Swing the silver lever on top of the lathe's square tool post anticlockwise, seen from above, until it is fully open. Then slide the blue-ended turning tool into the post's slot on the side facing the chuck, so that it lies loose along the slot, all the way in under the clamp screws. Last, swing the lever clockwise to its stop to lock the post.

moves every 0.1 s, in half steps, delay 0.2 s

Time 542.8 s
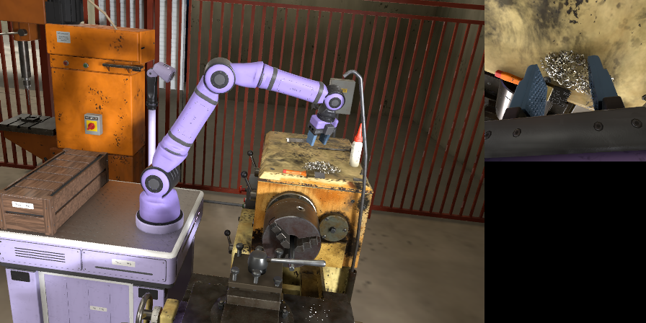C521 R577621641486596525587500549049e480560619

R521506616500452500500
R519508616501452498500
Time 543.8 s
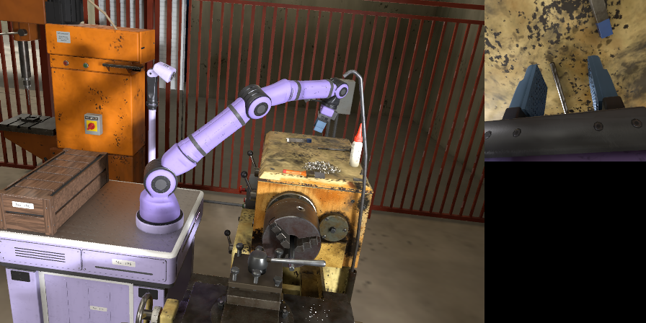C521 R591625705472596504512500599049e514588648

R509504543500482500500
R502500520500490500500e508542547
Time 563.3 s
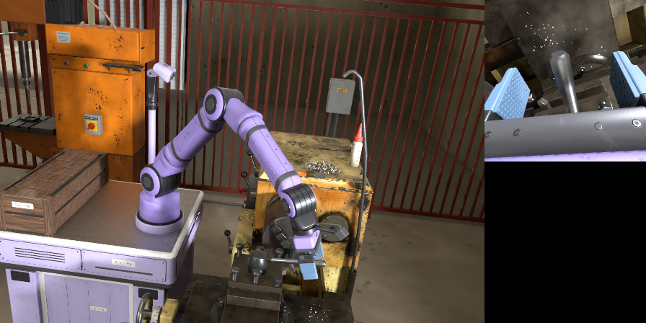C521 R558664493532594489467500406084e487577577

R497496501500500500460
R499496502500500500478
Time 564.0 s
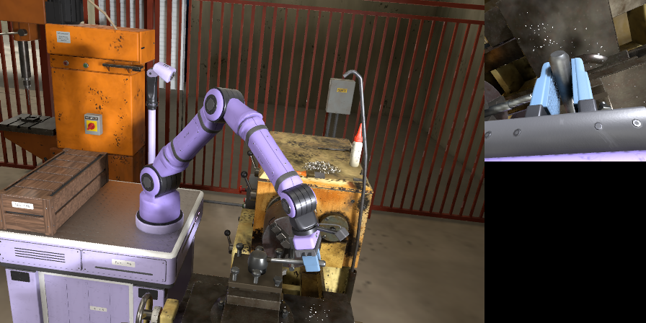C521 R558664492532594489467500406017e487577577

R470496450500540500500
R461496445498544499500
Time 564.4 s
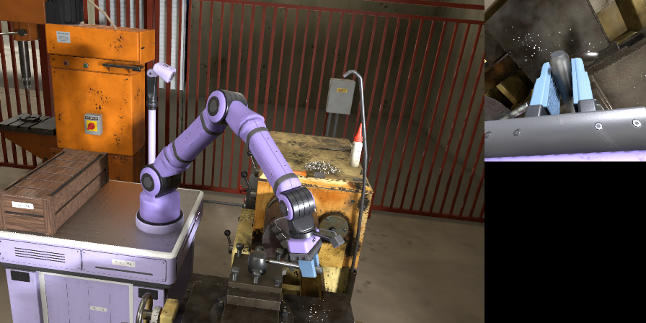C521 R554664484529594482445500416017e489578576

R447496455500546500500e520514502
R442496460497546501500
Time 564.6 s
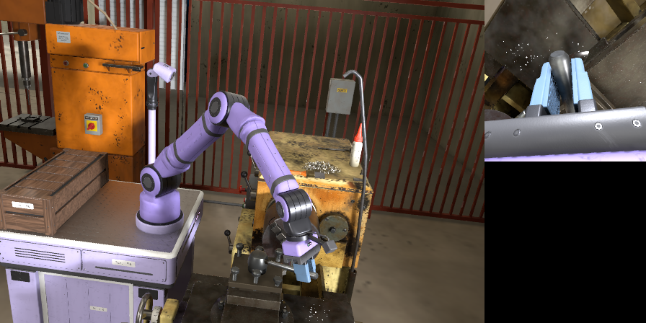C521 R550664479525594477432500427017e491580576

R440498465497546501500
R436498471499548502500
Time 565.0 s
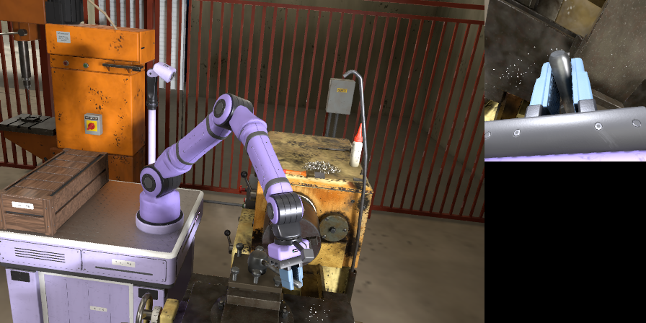C521 R539664470516594469411500454017e494582576

R430498488499546502500
R431498492500544500500
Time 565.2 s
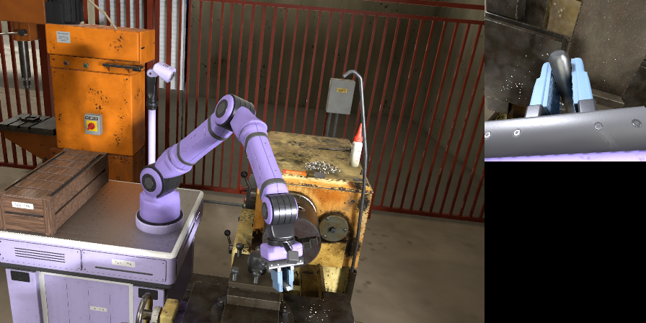C521 R532664467510594467404500471017e496583577

R433498499500542500500
R442496502499538502500
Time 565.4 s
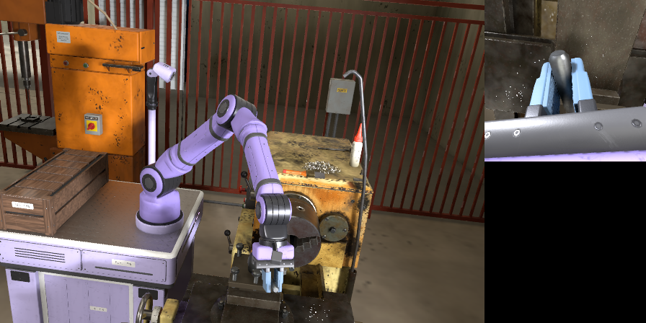C521 R526664466505594466401500487017e497584578

R458496505499528502500
R473496504499518502504
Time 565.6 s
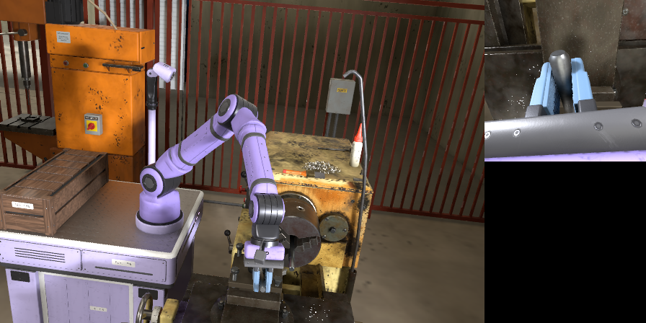C521 R519664465500594466400501503017e498584579

R482496504500512500500
R482496504500510500500
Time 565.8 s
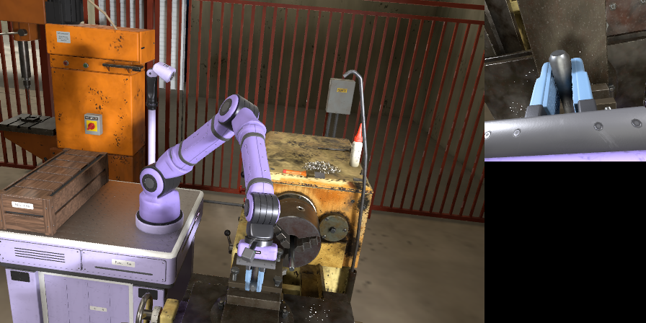C521 R515664466496594466401500513017e499584580

hold
hold
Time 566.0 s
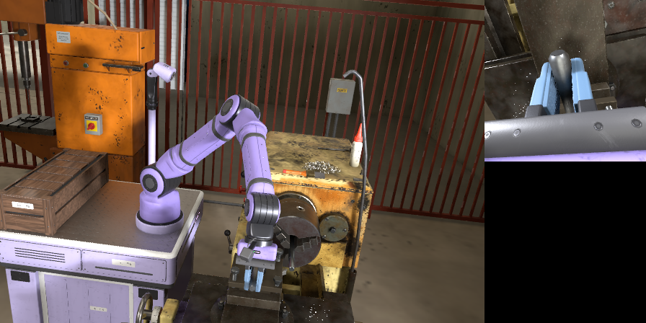C521 R515664466495594466401500515017e500584580

R482496504
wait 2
R482496504500504500540
R482496504499504502540
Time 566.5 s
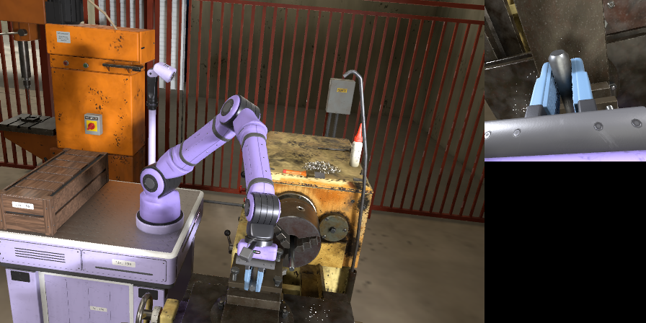C521 R515664466495594466401500516017e500584580

R489496503500504500540
R501500503500502500519
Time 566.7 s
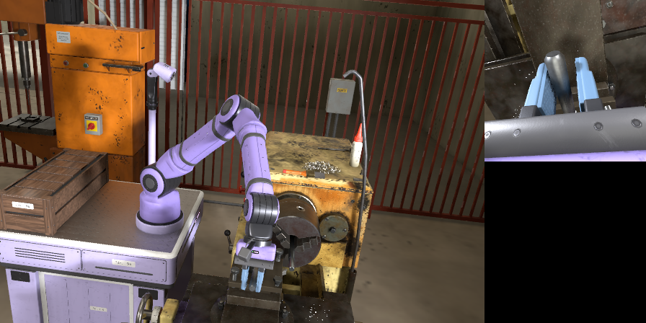C521 R513664466494594466401500517036e499584580

hold
hold
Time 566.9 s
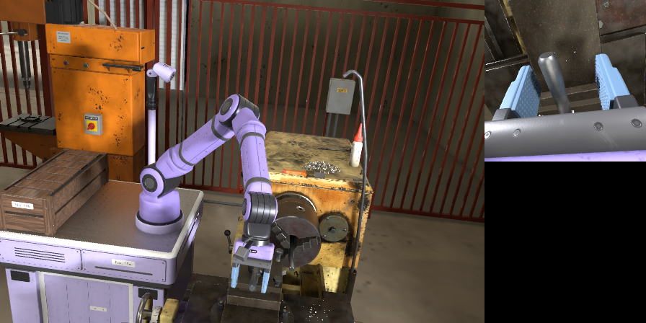C521 R512664466494594466402500518066e499584580

R497488501
R501476503500498500500
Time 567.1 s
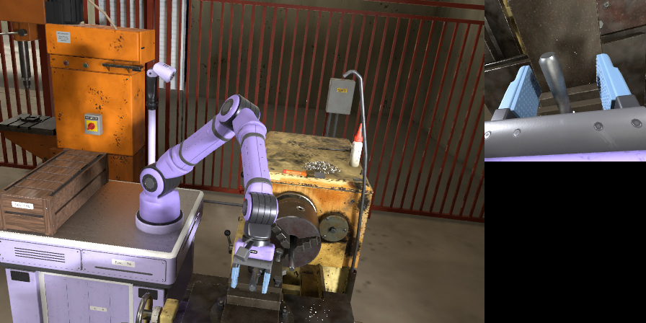C521 R513664466494594466402500518066e500584580

R502458507500496500500
R503440511502494501500
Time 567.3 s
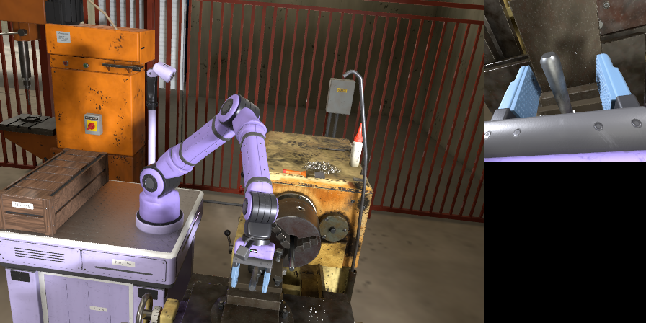C521 R513663466494594466402500518066e500584580

R499430521503494499500
R495428534505496497500
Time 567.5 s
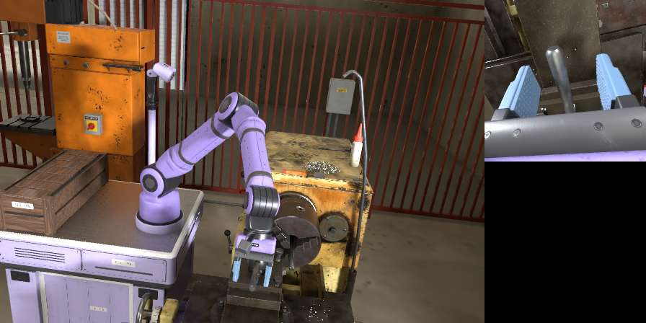C521 R513658467494594466401500516066e498583581

R489428547507498498500
R486432556508498501500e475464542
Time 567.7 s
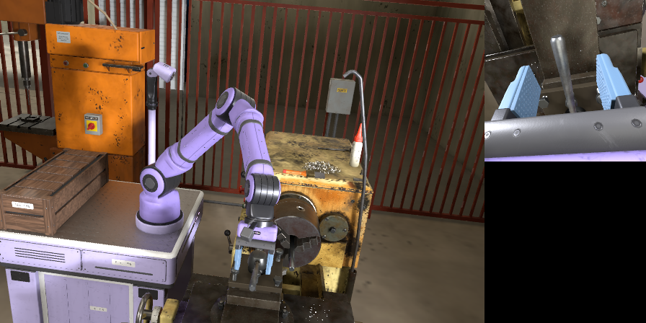C521 R514650469496594467401500514066e496579584

R486440556508500501500
R488446551509500499500
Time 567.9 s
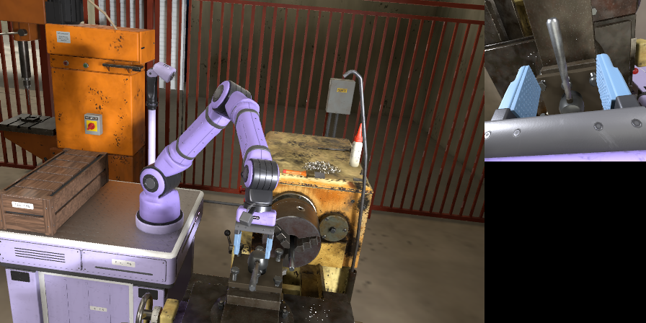C521 R512643475496595470401500513066e492575588

R487458540507500498500
R490474524504500499500
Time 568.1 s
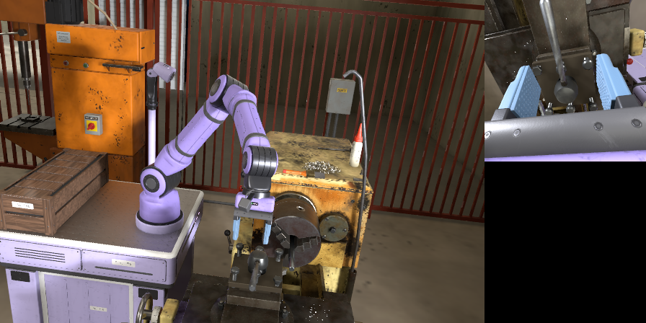C521 R511636481496596473401500513066e490571593

R496488513
R498494506
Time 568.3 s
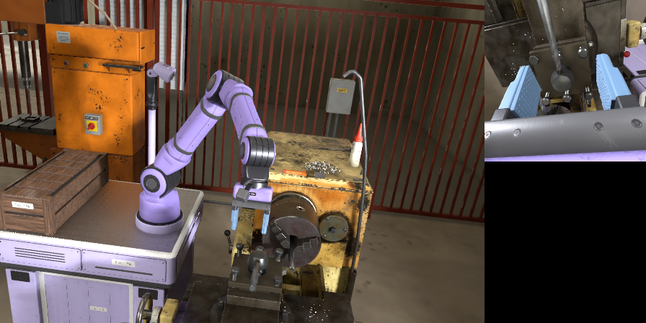C521 R510633484497597475401500513066e486568596

hold
hold
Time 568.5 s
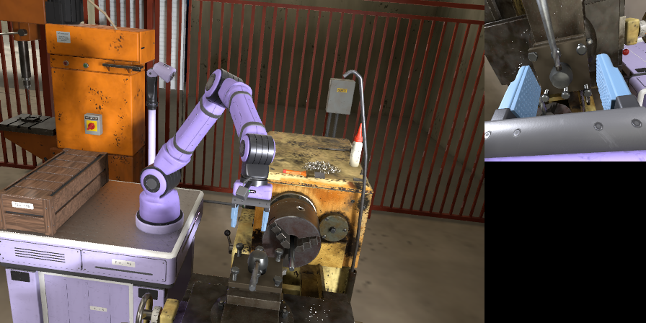C521 R510632485497597476401500513066e486567597

hold
hold
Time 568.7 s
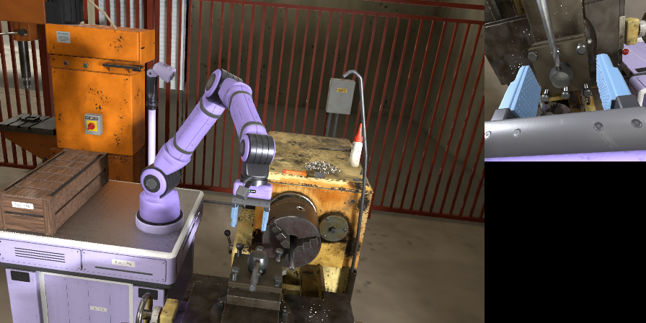C521 R510632485497597476401500513066e486567597

hold
hold
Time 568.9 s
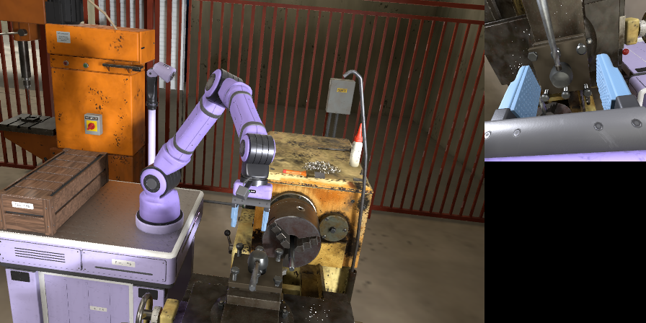C521 R510632485497597476401500513066e486567597

hold
hold
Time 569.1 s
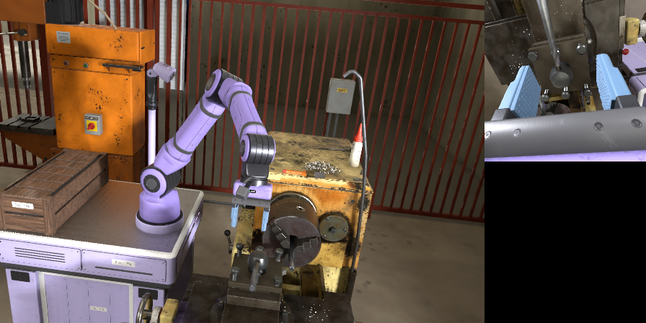C521 R510632485497597476401500513066e486567597

hold
hold
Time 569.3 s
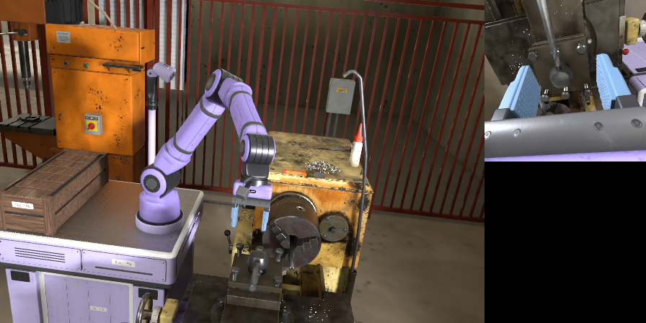C521 R510632485497597476401500513066e486567597

done
